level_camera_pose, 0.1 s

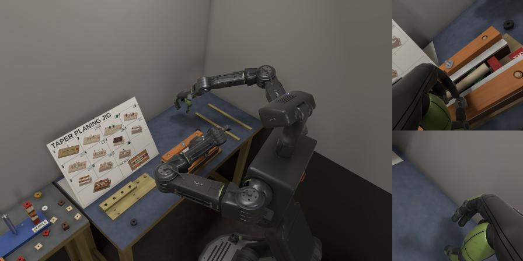R 6 1067 1297, 0 100 0, -85 0 53, 41, tips 15 19 124, 24 75 125, 6 74 126, -10 40 66, -21 39 59. L 93 1107 1011, 2 100 -1, 75 -2 -66, 10, tips 18 -26 107, 18 -58 109, 7 -44 67, -10 -41 60, -22 -40 54. Base. Camera 1204, 5 68 73, 100 -7 0
R501767574500600500415500553041t500500500i500500500m500500500r500500500l500500500 L523777503502600499575498434010t500500500i500500500m500500500r500500500l500500500 B500500500

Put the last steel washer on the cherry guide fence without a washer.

R502767574500600500415500553041i499500500m500501500 L523778503502600499575498434007t499499499i501504498
